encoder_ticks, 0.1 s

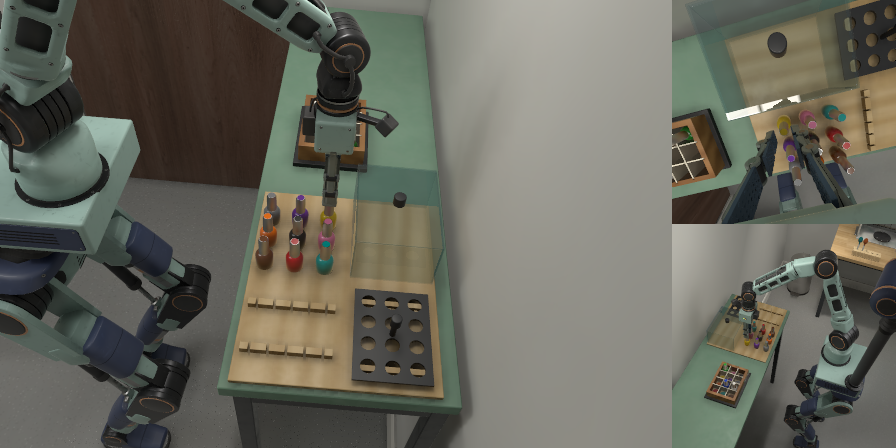R joints 23 24 33 107 -16 53 17, 488 26 110, 0 0 -100, 0 -100 0, 27. Torso joints 334. Camera 482 -634 779, 2 65 -76, 100 5 7
2314,2327,2421,3269,1862,2646,2241,27,334

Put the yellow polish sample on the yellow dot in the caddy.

2321,2348,2432,3278,1838,2626,2262,27,334
